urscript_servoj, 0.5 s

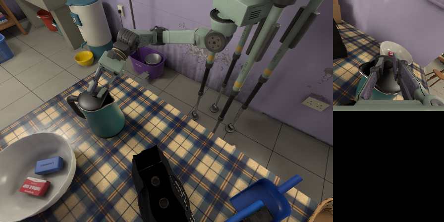R joints 59 73 -66 116 -114 48 -7, 840 93 234, 75 59 -31, 66 -64 38, 21. Torso joints 596. Camera 777 558 675, -24 -51 -82, -90 43 0
servoj([1.0260, 1.2665, -1.1546, 2.0286, -1.9954, 0.8464, -0.1272])
rq_move(209)
set_torso([0.596])

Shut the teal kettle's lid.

servoj([1.0203, 1.2699, -1.1923, 2.0051, -1.9742, 0.8797, -0.1424])
rq_move(221)
set_torso([0.594])
